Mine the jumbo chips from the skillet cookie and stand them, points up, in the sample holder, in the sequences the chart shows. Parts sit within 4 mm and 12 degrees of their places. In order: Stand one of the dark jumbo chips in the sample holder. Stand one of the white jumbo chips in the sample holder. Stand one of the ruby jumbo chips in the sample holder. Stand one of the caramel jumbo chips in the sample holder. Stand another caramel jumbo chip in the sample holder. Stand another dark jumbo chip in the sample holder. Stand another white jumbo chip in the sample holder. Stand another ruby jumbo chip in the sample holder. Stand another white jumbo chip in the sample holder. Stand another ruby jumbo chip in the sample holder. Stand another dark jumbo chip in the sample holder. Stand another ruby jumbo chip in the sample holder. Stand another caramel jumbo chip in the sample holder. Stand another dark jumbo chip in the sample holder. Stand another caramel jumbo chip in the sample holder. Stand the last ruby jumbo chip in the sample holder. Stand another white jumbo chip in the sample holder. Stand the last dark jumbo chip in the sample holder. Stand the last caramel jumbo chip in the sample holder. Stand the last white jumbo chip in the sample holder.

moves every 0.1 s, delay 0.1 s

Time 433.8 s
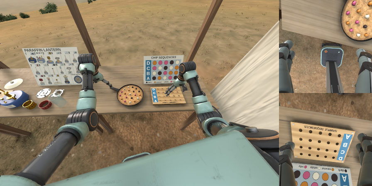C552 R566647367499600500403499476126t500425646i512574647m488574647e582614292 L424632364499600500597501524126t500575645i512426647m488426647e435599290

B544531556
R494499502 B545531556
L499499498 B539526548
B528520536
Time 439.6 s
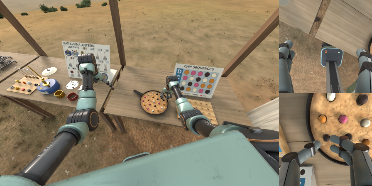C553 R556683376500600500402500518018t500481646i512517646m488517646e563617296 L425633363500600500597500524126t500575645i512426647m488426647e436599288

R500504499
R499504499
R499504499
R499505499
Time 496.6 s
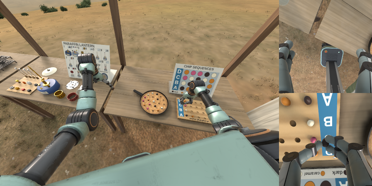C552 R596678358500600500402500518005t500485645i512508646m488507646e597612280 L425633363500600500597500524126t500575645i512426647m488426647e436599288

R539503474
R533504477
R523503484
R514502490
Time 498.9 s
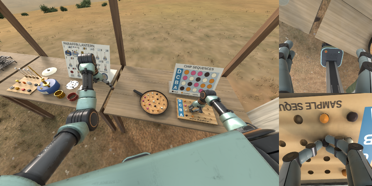C552 R614690347500600500402500518005t500485645i512508646m488507646e607607271 L425633363500600500597500524126t500575645i512426647m488426647e435599288

Rt500499500i500501500m500501500
Rt500498500i500502500m500502500
Rt500497500i500503500m500504500
Rt500496500i500504500m500504500
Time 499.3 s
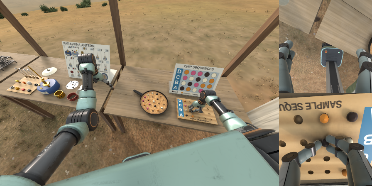C552 R614690347500600500402500518009t500483645i512509646m488509646e607607271 L425633363500600500597500524126t500575645i512426647m488426647e435599288

hold
Rt500499500i500506500m500506500
R499497498t500502500
R499493498i500504500
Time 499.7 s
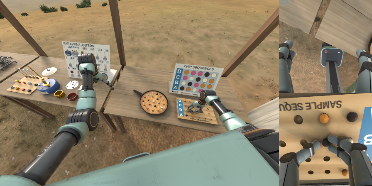C552 R614690347500600500402500518017t500480645i512514646m488514646e607607271 L425633363500600500597500524126t500575645i512426647m488426647e435599288

R500489499t500501501m500503501
R499483499
R497478499
R489478500
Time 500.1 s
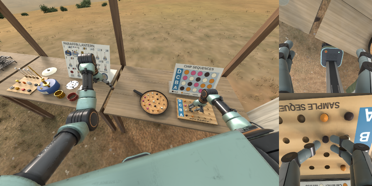C552 R613684347500600500402500518019t500481646i512517646m488518647e610605270 L425633363500600500597500524126t500575645i512426647m488426647e435599288

R478481501
R464487503
R453493505
R445497506
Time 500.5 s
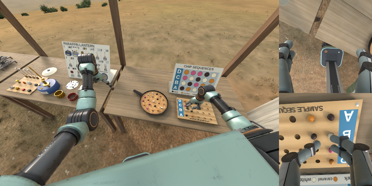C552 R602678348500600500402500518019t500481646i512517646m488518647e610604270 L425633363500600500597500524126t500575645i512426647m488426647e435599288

R443498506
R441499506
R443500506
R442502506
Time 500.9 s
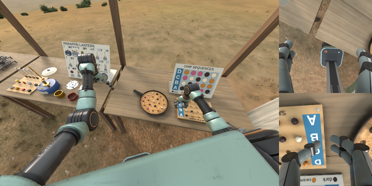C552 R579678351500600500402500518019t500481646i512517646m488518647e596616272 L425633363500600500597500524126t500575645i512426647m488426647e436599288

R443503506
R446504505
R454504505
R468503503
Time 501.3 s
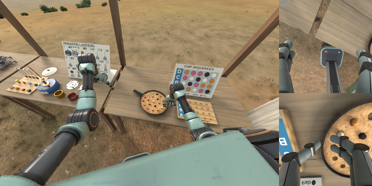C552 R556680354500600500402500518019t500481646i512517646m488518647e574626275 L425633363500600500597500524126t500575645i512426647m488426647e436599288

R481502501
R491500499
hold
hold
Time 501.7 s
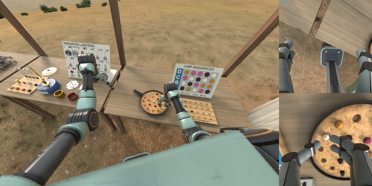C552 R548681355500600500402500518019t500481646i512517646m488518647e565627277 L425633363500600500597500524126t500575645i512426647m488426647e436599288

hold
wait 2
R500500500
R501500500
hold
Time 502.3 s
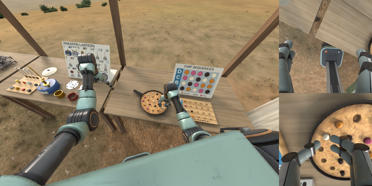C552 R548681355500600500402500518019t500481646i512517646m488518647e565627277 L425633363500600500597500524126t500575645i512426647m488426647e436599288

hold
hold
R500503498
R499508498
R499512498
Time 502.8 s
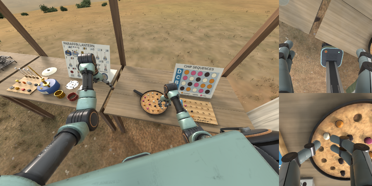C552 R549682355500600500402500518019t500481646i512517646m488518647e565627277 L425633363500600500597500524126t500575645i512426647m488426647e436599288

R499514499
R500513499
R499509499
R499506499
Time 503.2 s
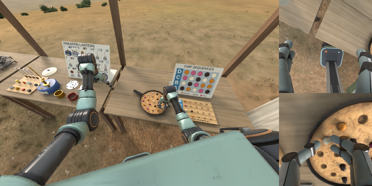C552 R549688355500600500402500518019t500481646i512517646m488518647e564628276 L425633363500600500597500524126t500575645i512426647m488426647e436599288

R500504499
hold
hold
Rt500505500i500497501m500495500
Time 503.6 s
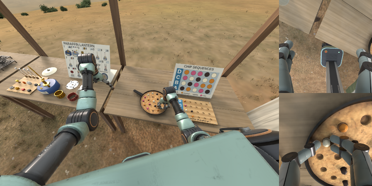C552 R548690355500600500402500518019t500482646i512517646m488518647e563628277 L425633363500600500597500524126t500575645i512426647m488426647e436599288

Ri500496501
R500500499t500506500m500494500
Rt500506500i500494500m500494500
Rt500506500i500494500m500494500
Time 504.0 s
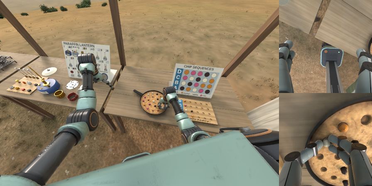C552 R549690355500600500402500518010t500487646i512514647m488513647e563628277 L425633363500600500597500524126t500575645i512426647m488426647e436599288

Rt500502499i500498499m500498499
Rt500505497i500496498m500497498
Rt500508496i500494497m500494497
Rt500511496i500492497m500492497
Rt500510496
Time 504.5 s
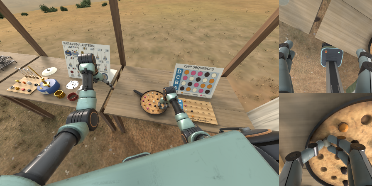C552 R549690355500600500402500518006t500488645i512512647m488511647e563628277 L425633363500600500597500524126t500575645i512426647m488426647e436599288

hold
Ri500492497
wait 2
R499498498
R499497498
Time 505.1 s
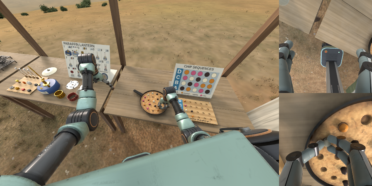C552 R549690355500600500402500518005t500489645i512512647m488510647e563628276 L425633363500600500597500524126t500575645i512426647m488426647e436599288

R500495499
R500494499
R500491499
R501489499
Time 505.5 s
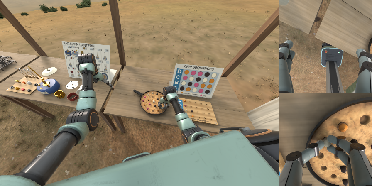C552 R548688355500600500402500518005t500489645i512512647m488510647e564628276 L425633363500600500597500524126t500575645i512426647m488426647e436599288

R506484500
R513481500
R526481501
R537484501
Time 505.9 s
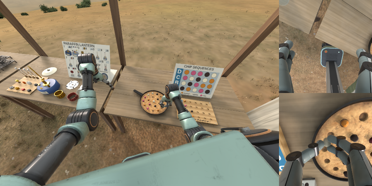C552 R553681355500600500402500518005t500489645i512512647m488510647e567627277 L425633363500600500597500524126t500575645i512426647m488426647e436599288

R546489501
R552494502
R553498502
R551499502
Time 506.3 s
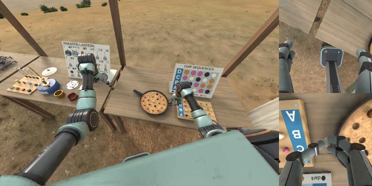C552 R573678356500600500402500518005t500489645i512512647m488510647e583621277 L425633363500600500597500524126t500575645i512426647m488426647e436599288

R551498502
R551499502
R551501502
R551503501
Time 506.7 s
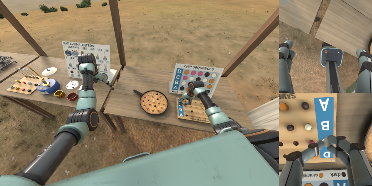C552 R595678358500600500402500518005t500489645i512512647m488510647e597613278 L425633363500600500597500524126t500575645i512426647m488426647e436599288

R546503501
R541503501
R529503501
R516502500
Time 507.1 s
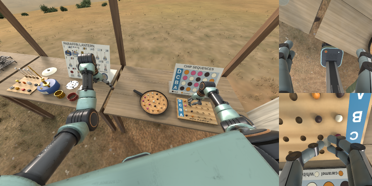C552 R614680359499600500402500518005t500489645i512512647m488510647e603607280 L425633363500600500597500524126t500575645i512426647m488426647e435599288

R507500499
hold
hold
hold
hold
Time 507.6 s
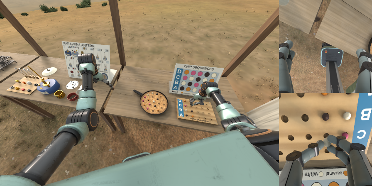C552 R617681359500600500402500518005t500489645i512512647m488510647e604606282 L425633363500600500597500524126t500575645i512426647m488426647e435599288

hold
hold
R498498499
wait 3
R500503498
R500507498
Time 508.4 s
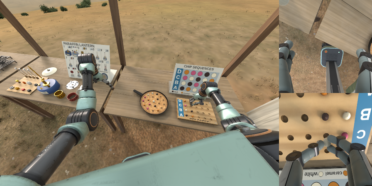C552 R616681359500600500402500518005t500489645i512512647m488510647e603606282 L425633363500600500597500524126t500575645i512426647m488426647e435599288

R500511499
R499513500
R499512499
R499509498
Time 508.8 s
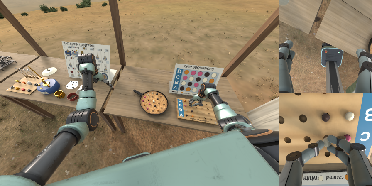C552 R617686359500600500402500518005t500489645i512512647m488510647e601607283 L425633363500600500597500524126t500575645i512426647m488426647e435599288

R499506498
R500503499
R500500499
hold
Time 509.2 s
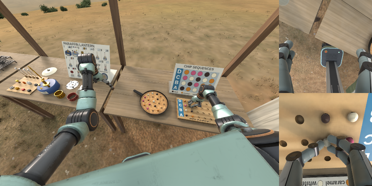C552 R617689359500600500402500518005t500489645i512512647m488510647e599608284 L425633363500600500597500524126t500575645i512426647m488426647e435599288

hold
Rt500504498i500496498m500496498
Rt500499500i500499500m500499500
Rt500498500i500502500m500502500
Rt500498500i500503500m500503500
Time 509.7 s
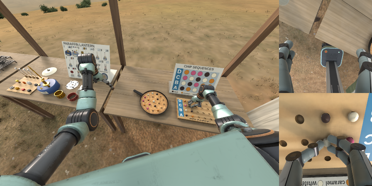C552 R617689359500600500402500518006t500488645i512512647m488511647e599608284 L425633363500600500597500524126t500575645i512426647m488426647e436599288

Rt500497500i500504500m500504500
Rt500494500i500506500m500506500
Rt500494500m500506500
Rt500494500m500503500
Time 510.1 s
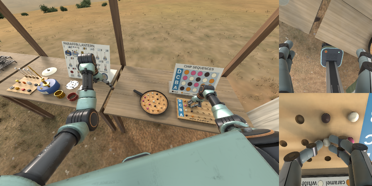C552 R617689359500600500402500518013t500485645i512516647m488514647e599608284 L425633363500600500597500524126t500575645i512426647m488426647e436599288

Ri500501500
Rt500499500
R499496499
R499491499t500504499i500497499m500497499
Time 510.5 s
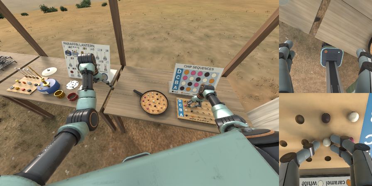C552 R617689359500600500402500518022t500479645i512519647m488517647e599608284 L425633363500600500597500524126t500575645i512426647m488426647e436599288

R499485499t500507498i500494498m500494498
R499480499t500509497i500493498m500493498
R493478498t500498501i500501501m500502501
R485478499
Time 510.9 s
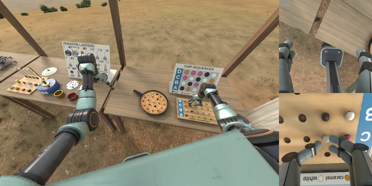C552 R617684359500600500402500518011t500486644i512514645m488513645e602607283 L425633363500600500597500524126t500575645i512426647m488426647e435599288

R472483500t500495502
R460491501
R451496502i500501500
R447498503m500501500
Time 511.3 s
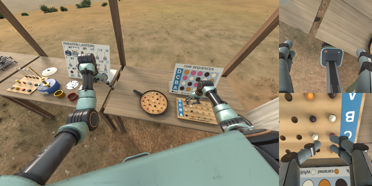C552 R606678360500600500402500518018t500482645i512517647m488516647e601608280 L425633363500600500597500524126t500575645i512426647m488426647e435599288

R446498503
R445498502
R446499501
R445499502
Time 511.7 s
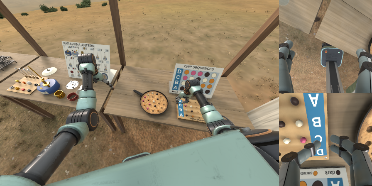C552 R584678361500600500402500518019t500482645i512517647m488517647e590616281 L425633363500600500597500524126t500575645i512426647m488426647e436599288

R446499503
R445499502
R446499502
R445499502
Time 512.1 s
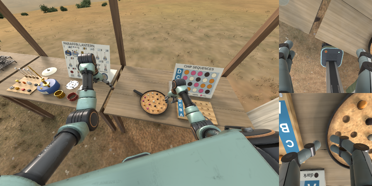C552 R561678362500600500402500518019t500482645i512517647m488517647e573623283 L425633363500600500597500524126t500575645i512426647m488426647e436599288

R445500502
R446502502
R449503502
R452504502
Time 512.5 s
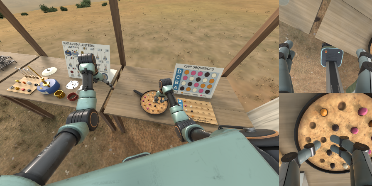C552 R538679364500600500402500518019t500482645i512517647m488517647e554625286 L425633363500600500597500524126t500575645i512426647m488426647e436599288

R463504501
R476503500
R488501499
R496500499
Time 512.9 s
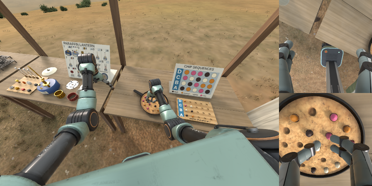C553 R522681365500600500402500518019t500482645i512517647m488517647e542623287 L425633363500600500597500524126t500575645i512426647m488426647e436599288

hold
hold
hold
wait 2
R502499499
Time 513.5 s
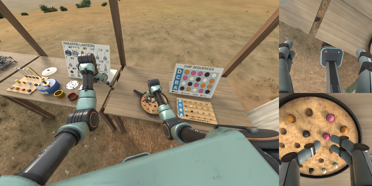C552 R521681365500600500402500518019t500482645i512517647m488517647e541623287 L425633363500600500597500524126t500575645i512426647m488426647e436599288

hold
hold
hold
R499504499
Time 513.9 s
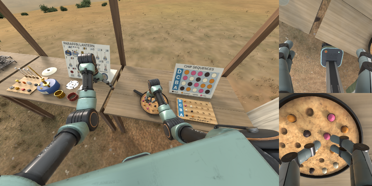C552 R521681365500600500402500518019t500482645i512517647m488517647e541623287 L425633363500600500597500524126t500575645i512426647m488426647e436599288

R499509498
R499512498
R499513498
R500512499
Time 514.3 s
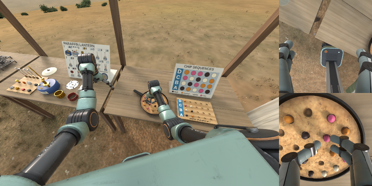C552 R521684365500600500402500518019t500482645i512517647m488517647e541623287 L425633363500600500597500524126t500575645i512426647m488426647e436599288

R500510499
R500507499
R500504499
R500501499
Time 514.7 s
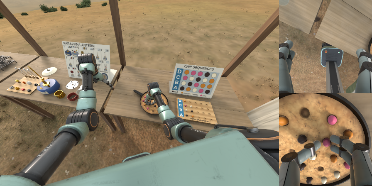C552 R521689365500600500402500518019t500482645i512517647m488517647e541623288 L425633363500600500597500524126t500575645i512426647m488426647e436599288

hold
Rt500504500i500496500m500496500
Ri500495500m500495500
Rt500505500i500495500m500495500
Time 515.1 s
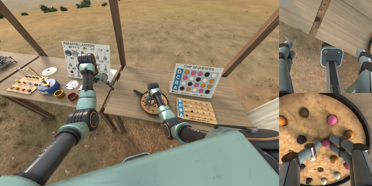C552 R521690365500600500402500518015t500483645i512516647m488516647e541623288 L425633363500600500597500524126t500575645i512426647m488426647e436599288

R500500499t500505500i500495500m500495500
Rt500505500i500495500m500495500
Rt500499500i500495500m500499500
Rt500502499i500499499m500498499
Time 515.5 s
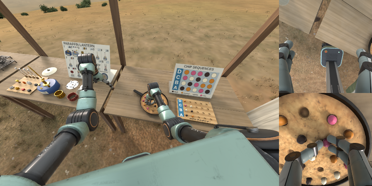C552 R521690365500600500402500518008t500487646i512510647m488512647e541622288 L425633363500600500597500524126t500575645i512426647m488426647e436599288

Rt500506498i500497498m500495498
Rt500510496i500495497m500493497
Rt500511496i500493498m500492497
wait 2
R500498499i500494497
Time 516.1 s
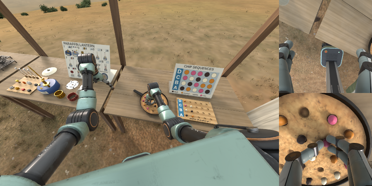C552 R521690365500600500402500518005t500488645i512510647m488511647e541622288 L425633363500600500597500524126t500575645i512426647m488426647e436599288

R500497499
R500495499
R500494498
R500492498
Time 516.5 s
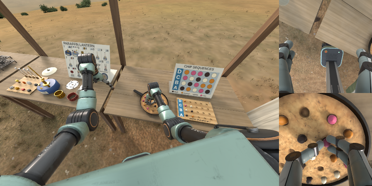C553 R521689365500600500402500518005t500488645i512510646m488511646e541623288 L425633363500600500597500524126t500575645i512426647m488426647e436599288

R501489499
R507484500
R515480500
R529481501
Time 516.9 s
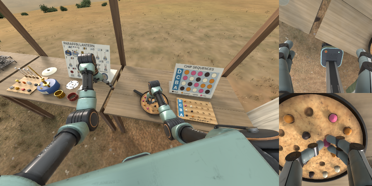C552 R523684365500600500402500518005t500488645i512510646m488511646e542623287 L425633363500600500597500524126t500575645i512426647m488426647e436599288

R542483502
R551489502
R556494502
R558498503
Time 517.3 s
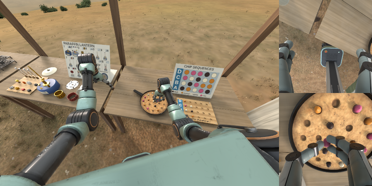C552 R540678366500600500402500518005t500488645i512510646m488511646e553624287 L425633363500600500597500524126t500575645i512426647m488426647e436599288

R558499503
R557499502
R556499502
R557498502
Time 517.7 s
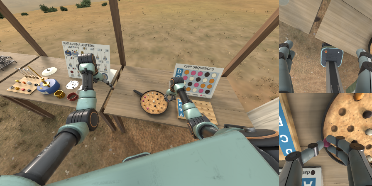C552 R565678368500600500402500518005t500488645i512510646m488511646e572621288 L425633363500600500597500524126t500575645i512426647m488426647e436599288

R557498503
R557499503
R557500503
R555501502
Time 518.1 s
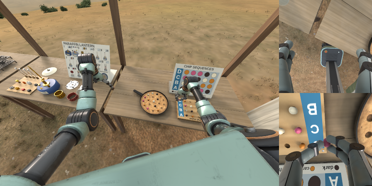C552 R589678369500600500402500518005t500488645i512510646m488511646e586614289 L425633363500600500597500524126t500575645i512426647m488426647e436599288

R556502502
R550503502
R544503501
R531503500
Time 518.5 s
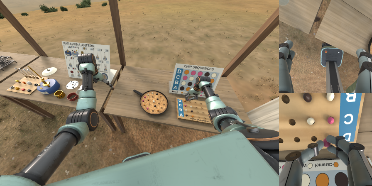C552 R612680371499600500402499518005t500488645i512510646m488511646e593606294 L425633363500600500597500524126t500575645i512426647m488426647e435599288

R518502499
R508500499
hold
hold
